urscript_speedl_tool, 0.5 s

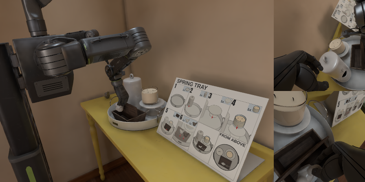R -126 392 970, -30 89 35, 66 46 -59, 5, tips 13 29 104, 18 46 105, 3 47 106, -10 41 102, -23 43 92. L -186 186 1171, 0 100 0, -100 0 8, 26, tips 13 -20 105, 18 -58 105, 3 -59 105, -11 -59 102, -23 -61 92. Base. Camera 517, -3 32 95, 100 10 0

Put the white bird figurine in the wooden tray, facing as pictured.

speedl(in_tool([-0.001, 0.008, 0.015, 0.05, 0.01, 0.04]), a=5) # right
rq_move(255) # right
set_thumb([-0.002, -0.009, 0.006]) # right
set_index([-0.001, 0.005, 0.004]) # right
set_middle([0.000, 0.000, 0.000]) # right
set_ring([0.000, 0.000, 0.000]) # right
set_little([0.000, 0.000, 0.000]) # right
speedl(in_tool([0.000, 0.000, 0.000, 0.00, 0.00, 0.00]), a=5) # left
rq_move(172) # left
set_thumb([0.000, 0.000, 0.000]) # left
set_index([0.000, 0.000, 0.000]) # left
set_middle([0.000, 0.000, 0.000]) # left
set_ring([0.000, 0.000, 0.000]) # left
set_little([0.000, 0.000, 0.000]) # left
set_base([0.000, 0.000, 0.000])
